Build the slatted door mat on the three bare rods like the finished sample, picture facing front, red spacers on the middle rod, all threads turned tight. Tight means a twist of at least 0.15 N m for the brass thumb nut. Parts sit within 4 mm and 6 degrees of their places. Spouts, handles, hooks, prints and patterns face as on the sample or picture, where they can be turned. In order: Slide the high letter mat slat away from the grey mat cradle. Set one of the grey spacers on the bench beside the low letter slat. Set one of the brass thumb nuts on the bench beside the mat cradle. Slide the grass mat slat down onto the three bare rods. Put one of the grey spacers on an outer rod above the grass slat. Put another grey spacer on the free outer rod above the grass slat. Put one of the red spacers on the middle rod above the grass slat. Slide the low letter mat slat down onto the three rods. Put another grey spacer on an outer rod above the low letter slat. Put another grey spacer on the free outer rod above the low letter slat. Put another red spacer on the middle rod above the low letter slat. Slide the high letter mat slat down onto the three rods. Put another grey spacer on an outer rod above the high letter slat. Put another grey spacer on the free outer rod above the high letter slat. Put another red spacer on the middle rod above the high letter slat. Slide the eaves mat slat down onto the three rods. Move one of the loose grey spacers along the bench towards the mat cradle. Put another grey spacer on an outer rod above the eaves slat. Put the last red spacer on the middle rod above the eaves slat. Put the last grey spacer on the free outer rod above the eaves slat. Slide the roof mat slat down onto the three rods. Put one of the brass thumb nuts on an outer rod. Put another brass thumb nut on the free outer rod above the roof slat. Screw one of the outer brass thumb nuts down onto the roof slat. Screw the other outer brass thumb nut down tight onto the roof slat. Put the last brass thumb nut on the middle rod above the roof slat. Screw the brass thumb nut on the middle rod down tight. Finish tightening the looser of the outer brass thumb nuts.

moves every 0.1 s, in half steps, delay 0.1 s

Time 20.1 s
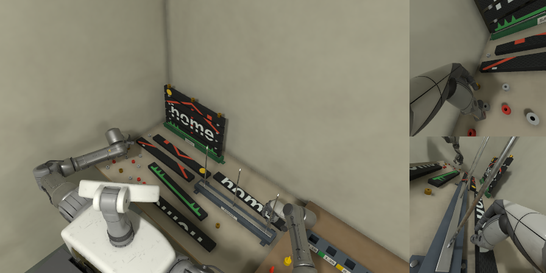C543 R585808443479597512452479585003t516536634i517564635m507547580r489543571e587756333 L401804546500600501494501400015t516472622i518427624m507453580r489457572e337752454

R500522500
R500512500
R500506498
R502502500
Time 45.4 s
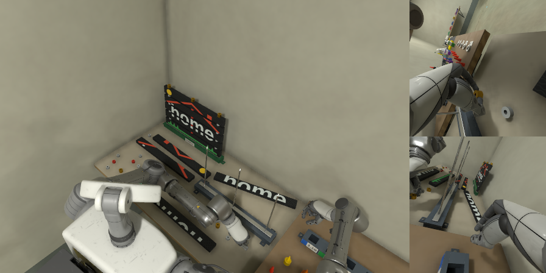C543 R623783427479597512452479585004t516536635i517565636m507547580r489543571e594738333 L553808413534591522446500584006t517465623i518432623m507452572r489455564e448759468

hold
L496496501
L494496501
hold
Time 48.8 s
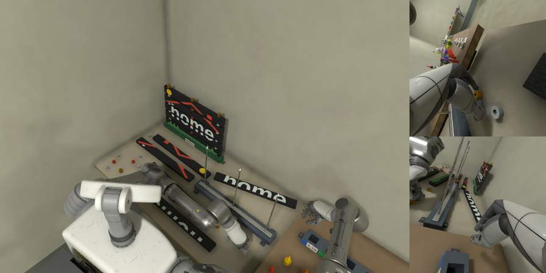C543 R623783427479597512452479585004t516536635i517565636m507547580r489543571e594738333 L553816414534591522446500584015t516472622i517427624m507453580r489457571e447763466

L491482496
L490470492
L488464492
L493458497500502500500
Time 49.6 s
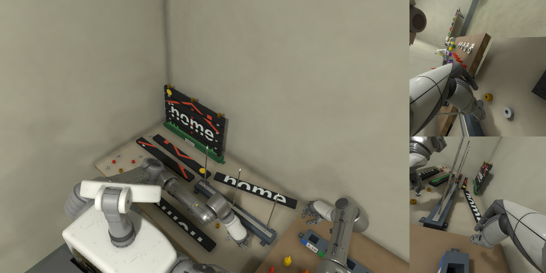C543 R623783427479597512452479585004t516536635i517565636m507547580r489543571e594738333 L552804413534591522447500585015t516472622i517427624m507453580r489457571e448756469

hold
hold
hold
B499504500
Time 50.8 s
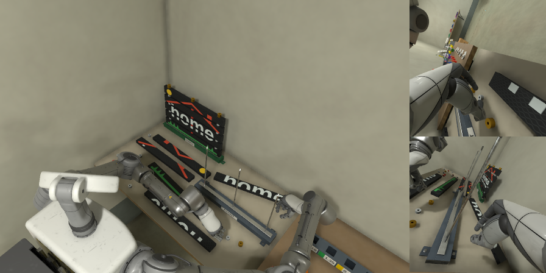C543 R592783435479597512452479585004t516536635i517565636m507547580r489543571e563738341 L521803421535591522447500585015t516472622i517427624m507453580r489457571e418756477

hold
L506502499
hold
hold
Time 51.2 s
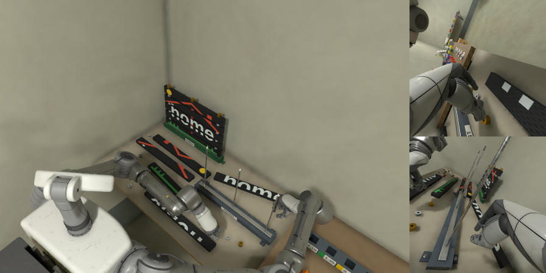C543 R592784434479597512452479585004t516536635i517565636m507547580r489543571e562738341 L522804421534591522447500585015t516472622i517427624m507453580r489457571e417756477

hold
hold
hold
hold
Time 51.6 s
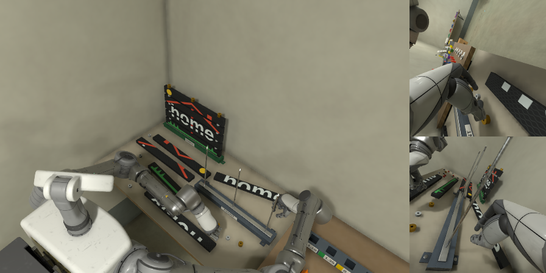C543 R591783435479597512452479585004t516536635i517565636m507547580r489543571e562738341 L520803422535591522447500585015t516472622i517427624m507453580r489457571e416756477

hold
hold
hold
Lt499503504i500495505m499500506r500500502
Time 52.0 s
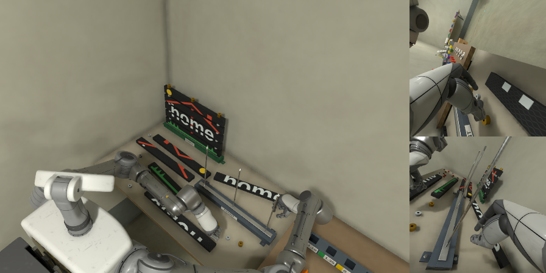C543 R591783435479597512452479585004t516536635i517565636m507547580r489543571e562738341 L521803422535591522447500585015t516472622i517427624m507453580r489457571e416756477

Lt497514511i501482512m498494525r500501517
Lt494528512i505469511m497470546r498486545
Lt494532506i507470505m501446547r497453556
Li503486500m502440528r499436541
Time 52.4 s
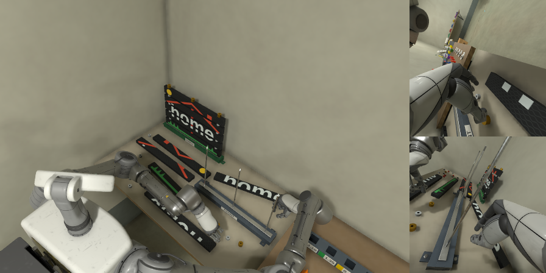C543 R591783435479597512452479585004t516536635i517565636m507547580r489543571e562738341 L521803422535591522447500585070t511498635i522395636m506427627r487443617e416756477

Li503493499m501468508r501450515
Lt499505499m500483500r502473500
Lr501488498
Lm500495500
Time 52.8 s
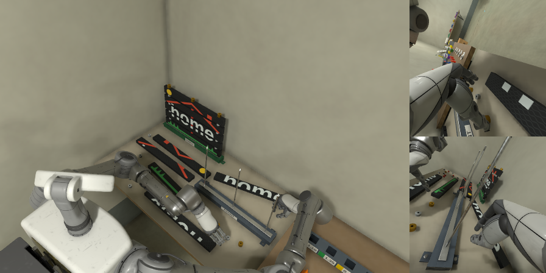C543 R591783435479597512452479585004t516536635i517565636m507547580r489543571e562738341 L521803422535591522447500585104t509510633i525388635m506388636r488388632e416756477

hold
Rt499496501i500506501m500500503
Rt497483502i501520502m499502518
Rt495471501i503528502m498521543
Rt494462498i505533499m499554549
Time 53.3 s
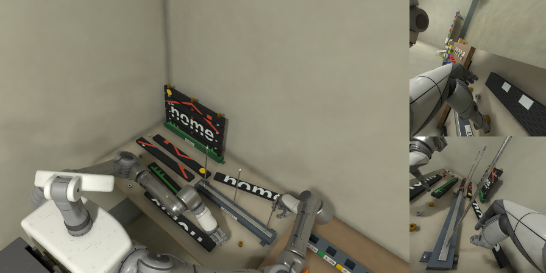C543 R591783435479597512452479585020t514526636i517578638m506547592r489543571e562738341 L521803422535591522447500585104t509510633i525388635m507388636r488387632e416756477

Rt495470496i506523498m501555533
Rt497482497i506515498
Rt499492498m501517500
Ri502506498m501511500
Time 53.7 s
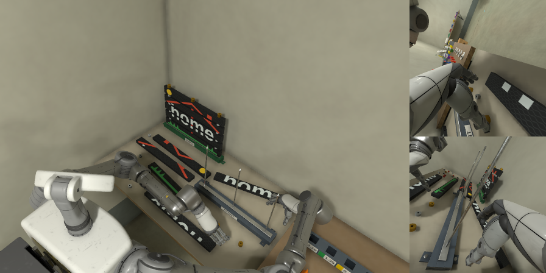C543 R591783435479597512452479585099t509491633i524608636m506604635r489543571e562738341 L521803422535591522447500585104t509510633i525388635m507388636r488387632e416756477

Lt501496501i500502501m500501500r500501500
L490498509498494500500t501493501i500505501m500504500r500504500
Rm500501500 L483496522496484501500t502490501i500509501m500508500r500508500
L470496540492474500500t502490500i500508500m500510500r500510500
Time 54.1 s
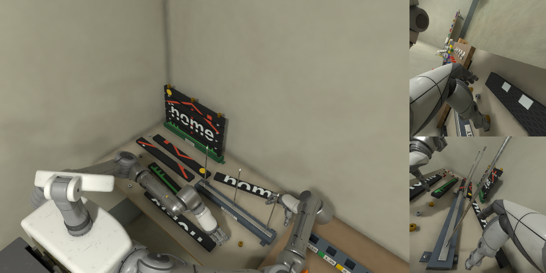C543 R591783435479597512452479585104t509490633i525608636m507613635r489543571e562738341 L520803423534592522444500583096t510504634i525394637m506390635r488390632e414757478

L463494552490464500500t502490500i500503498m500510500r500511500
L456496559490458502500t502490500m500510500r500511500
L455494562488456503500t501495500i500503499m500511500r500510500
L455494564488456501500t501496500i500507500m500505500r500505500
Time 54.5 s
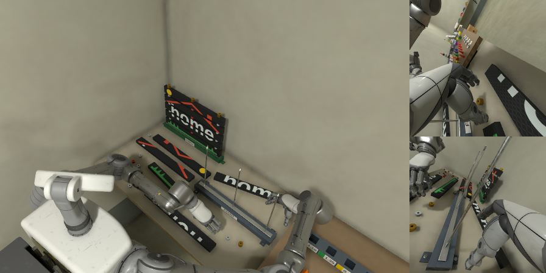C543 R591783435479597512452479585104t509490633i525608636m507613635r489543571e562738341 L512803434527594523424505565074t512492634i525400636m506403635r489404632e401764479

L453494564488456501500t501497500i500510500m500505500r500505500
L454496566490456502500i500504500m500504500
L453494564490456502500t500497500i500503500r500503500
L455494564488456503500m500501500
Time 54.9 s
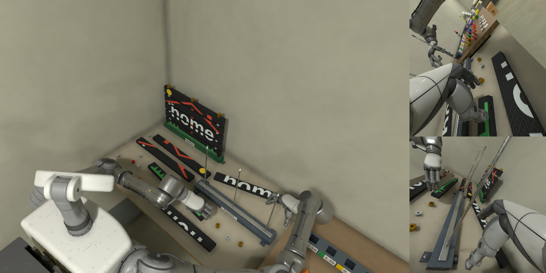C543 R591783435479597512452479585104t509490633i525608636m507613635r489543571e562738341 L502802448518596522408509537063t512488634i525408636m506410636r489410632e388770479

L454494566488456503500t500490499i500506499m500502499
L456494566490456502500t500499500i500501500m500500499
L454494566490456502500t500502500i500501500m500499500
L454496566488456503500m500499500
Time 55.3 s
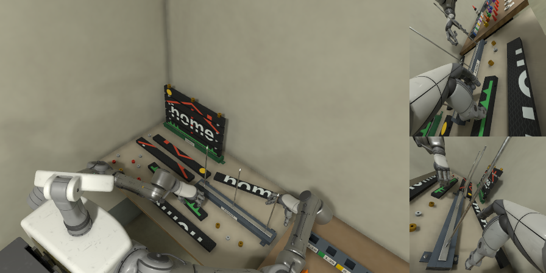C543 R591783435479597512452479585104t509490633i525608636m507613635r489543571e562738341 L493801461510598518401510505056t513484634i525412635m506412635r489410632e379774478

L453496564488456503500
L455494564490456502500
L456494566490456502500
L454494566488456503500
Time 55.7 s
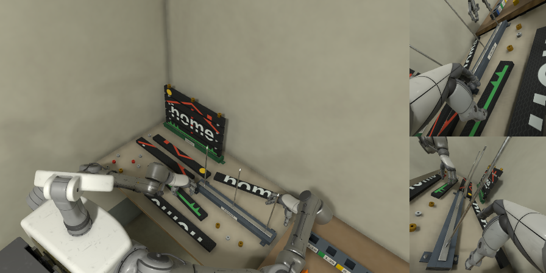C543 R591783435479597512452479585104t509490633i525608636m507613635r489543571e562738341 L483800475504599511404507473059t512487634i525411635m506411635r489410632e372776476

L454494566488456501500
L455494562490458502500
L458496559492462502500e486496503
L468496546494470501500
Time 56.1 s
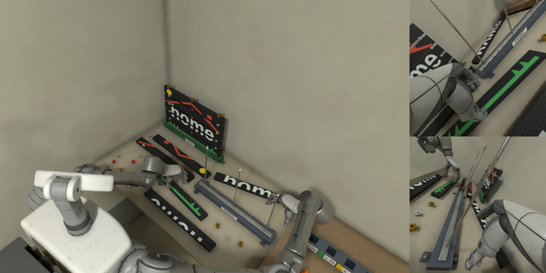C543 R591783435479597512452479585104t509490633i525608636m507613635r489543571e562738341 L474799488501600503417503444060t512487634i525411635m506411635r489410632e367776476

L477496532494480501500
L487496515496490501500
L495498503500496500500
hold
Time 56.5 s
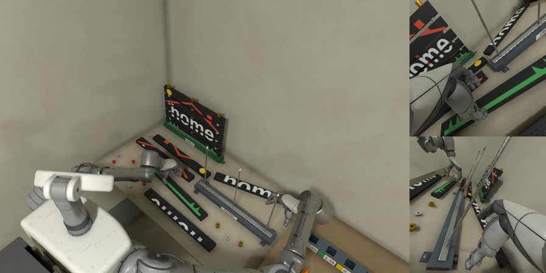C543 R591783435479597512452479585104t509490633i525608636m507613635r489543571e562738341 L470799494500600499425500434060t512487634i525411635m506411635r489410632e366776476

hold
hold
hold
R498476498498508502500t501506501i500502499m500497500 L498508500
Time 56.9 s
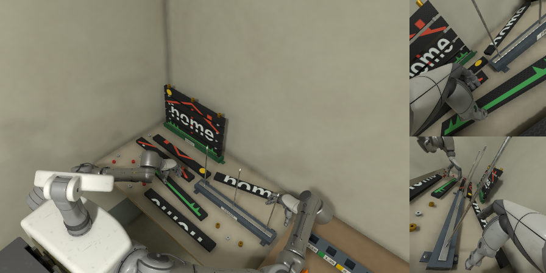C543 R591783435479597512452479585104t509490633i525608636m507613635r489543571e562738341 L470799494500600500425500434060t512487634i525411635m506411635r489410632e366776476

R502452500497516505500t501509501i500498499m500493500 L498518500
R506424499497524507500t502511501i501495499m500490500 L498530498
R506406501496532511500t502511500i501494499m500489500 L498536498
R508394498494536512500t502510500i500493499m500489500 L498540498500500500500
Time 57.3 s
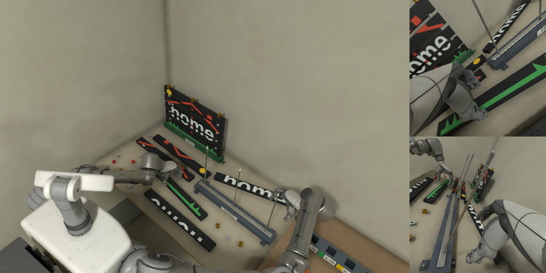C543 R593769435476596513468479592084t511502634i526602636m507603635r489543571e563732336 L470805494500600500425500434060t512487634i525411635m506411635r489410632e365778474

R508390498494538512500t502510500i500491500m500489500e509446475 L496538499
R508388500494538512500t502510500i500490500m500489500e508440480 L496530501
R506388501495538513500t502511500i500489500m500489500 L498520500t500498500i500502500m500501501r500502500
R506390501497538513500t502510500i500489500m500490500 L498514500t501495500i500505500m500504500r500505500
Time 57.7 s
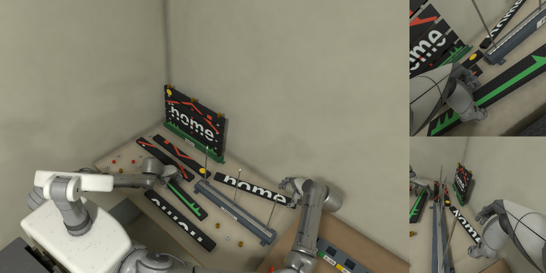C543 R595747435472595516496482598059t513515634i526590635m507588635r489543571e565720331 L470811494500600500425500434059t512487634i525412635m506411635r489411632e364781472

R500394502497538513500t501508500i500489500 L498508498m500505500r500505500
R483406506494538512500t500502500i500495500m500495500 L498502498t501495500i500505500m500505500r500505500
R460418511494540512500t500502500i500495500m500496500 Lt501496500i500505500m500505500r500505500
R433434520494540512500t500502500m500498500 Lt501496500i500505500m500505500r500505500
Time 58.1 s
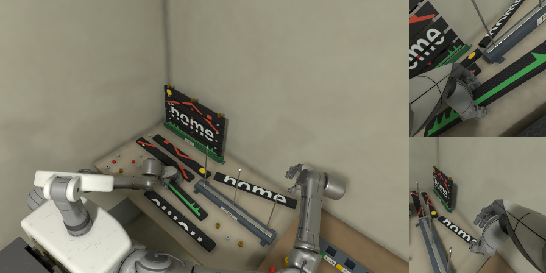C543 R592727437469593521525487596043t514521634i526581636m507580635r489543571e565710326 L470813494500600500425500434047t513481634i525418636m506417635r489417632e364781471

R416446525495538513500t501513498i499492499m500494499r500500498 Li500505500m500505500r500505500
R406452528495538513500t500501500i500499500m500499500r500500501 Lt500501500i500502500m500505500r500506500
R402456531495538513500i500501500r500500501e499472504 Lt500494499i500504499m500501499
R404458528497536513500r500500501 Lt502478496i499510498m500503499r500503499
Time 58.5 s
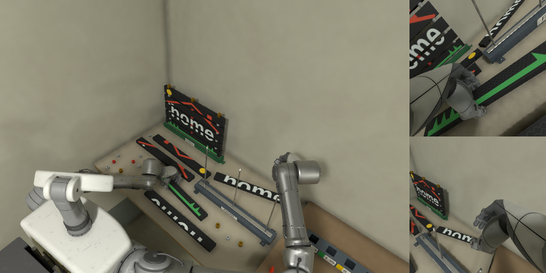C543 R571716443467591527554495584037t514524634i525578635m507578635r489543572e564703324 L470813494500600500425500434043t513481634i525422635m506422635r489423632e364781471

R414460526496532511500 Lt504464490i499517495m500506497r500505499
R435470519496526509500 Lt504462489i498519495m500509498
R456480512497518507500 Lt504463488i498521494m500511497r500506498
R477490505 Lt504463488
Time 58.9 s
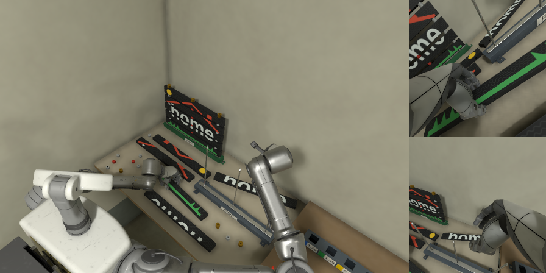C543 R559710447467589531568500573039t514523634i525578635m507578635r489543571e564700329 L470813494500600500425500434040t514478634i524422635m506422635r489422631e364781471

Lt504463488
Lt503463488r500505499
Lt503463488
Lt503463488
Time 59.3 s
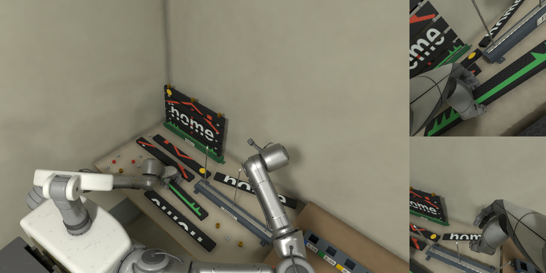C543 R559710447467589531568500574039t514523634i525578635m507578635r489543571e565700329 L470813494500600500425500434040t514478634i524422635m507422635r488422631e364781471

Lt503463488
Lt503463488
R495498497 Lt503463488
Lt503463488
Lt503463488
Lt503463488
Lt503463488
L498496498t503463488
L498488498t503463488
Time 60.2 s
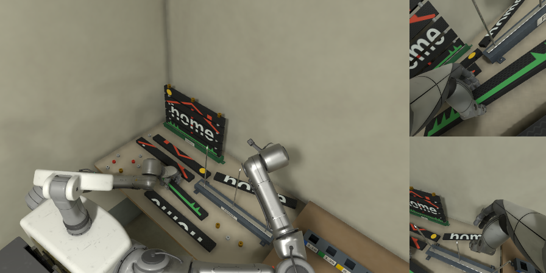C543 R559710447467589531568500574039t514523634i525578635m507578635r489543571e565700329 L470813494500600500425500434040t514478634i524422635m507422635r488422631e364781471

L498476500t503463488
L498460500t503463488
L503446495503500497500t503463488
L513432487508500492500t503463488
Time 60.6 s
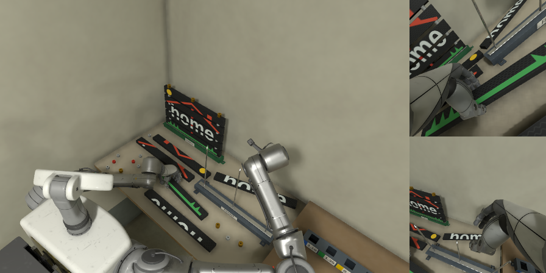C543 R559710447467589531568500574039t514523634i525578635m507578635r489543571e564700329 L470807494500600500425500434040t514478634i524422635m507422635r488422631e365779473

L527422475515500484500t503463488e525500509
L541418464523498476500t503463488e533510499
L553418453530498469500t503463488e540518487
L558414450533498466500t503463487i499521494e547520479
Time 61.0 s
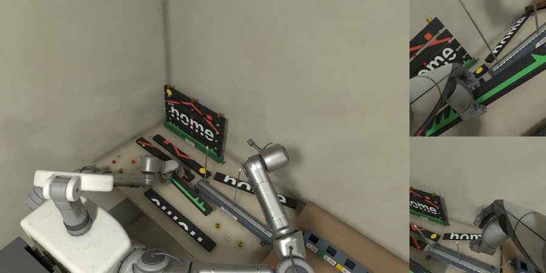C543 R559710447467589531568500574039t514523634i525578635m507578635r489543571e564700329 L477792489513598514427519434040t514478634i524422635m507422635r488422631e371780472

L558416450533498466500t502463487e552520478
L558416450533498464500t502463487e556518477
L558420450533498464500t502463488e558516476
L560420449533498464500t502463488e563510477
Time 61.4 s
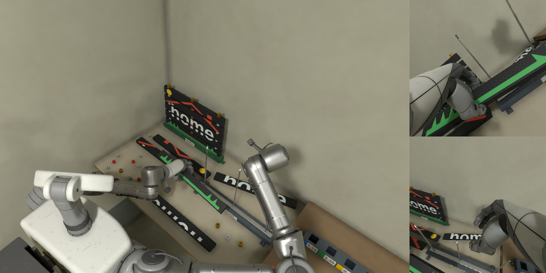C543 R559710447467589531568500574039t514523634i525578635m507578635r489543571e564700329 L491774480536586537437552442040t514478634i525422635m507422635r489422631e383784467

L561420451533498466500t502463488
L559420452533498466500t502463488
L559418452533498464500t502463488e564494483
L561420451535498463500t502463488e567486487
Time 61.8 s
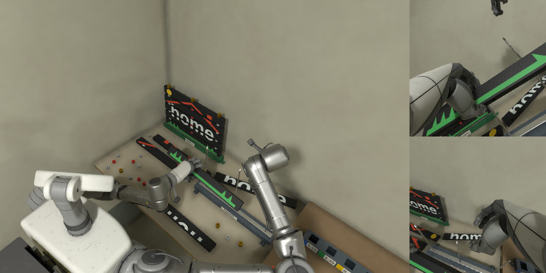C543 R559710447467589531568500574039t514523634i525578635m507578635r489543571e564700329 L505756470553563556454578457040t514478634i525423635m507422635r489422631e397784463

L561420453535498463500t502463488e567480489
L562422455533500466500t502463488e570474490
L562420455533500466500t502463488e572466494
L562422455533498466500t502463488e575458495
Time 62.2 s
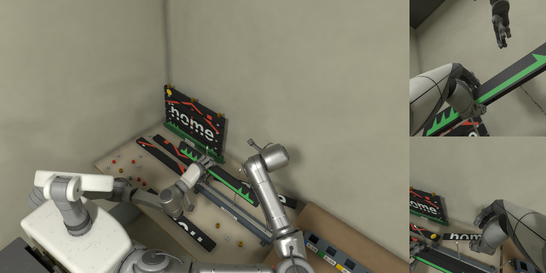C543 R559710447467589531568500574039t514523634i525578635m507578635r489543571e564700330 L519739461565532569476595478040t514478634i525423635m507422635r489422631e412779460

L560430466530498469500t502463488
L558444483525500474500t502463488
L552462504516500482500t502463488
L547482524508502490500t502463488
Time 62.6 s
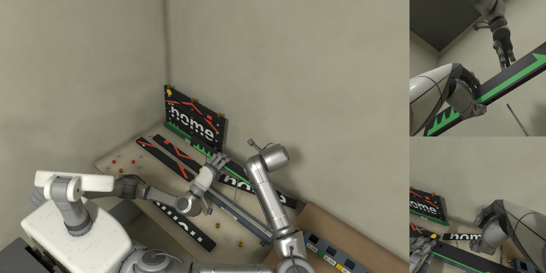C543 R559710447467589531568500574039t514523634i525578635m507578635r489543571e564700330 L533725456567504574497600498040t514478634i525423635m507422635r489422631e425770460

L534496533503502495500t502463488
L521504528t502463488
L510506518t502463488
R496496499 L503506505t502463488
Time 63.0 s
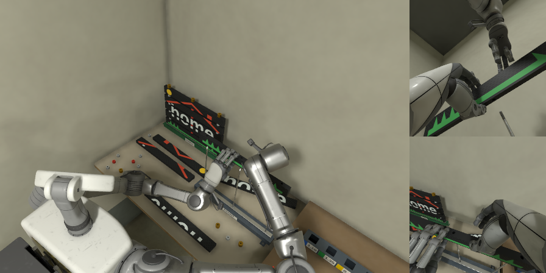C543 R559710447467589531568500574039t514523634i525578635m507578635r489543571e564700330 L540724461568500574500600500040t514478634i525423635m507422635r489422631e428767460

L498502500t502463488
L496500499t502463488
Lt502463488
Lt502463488
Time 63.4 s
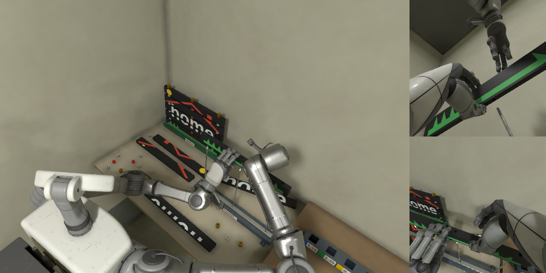C543 R559710447467589531568500574039t514523634i525578635m507578635r489543571e564700330 L541725462568500573500600500040t514478634i525423635m507422635r489422631e427767460

Lt502463488
Lt502463488
Lt502463488
Lt502463488
Lt502463488
Lt502463488
Lt502463488
L496496499t502463488r501506499
Lt502463488
Lt502463488
Lt502463488
Lt502463488
L496498499t503463488m499510498
L496500499500500498500t503463488
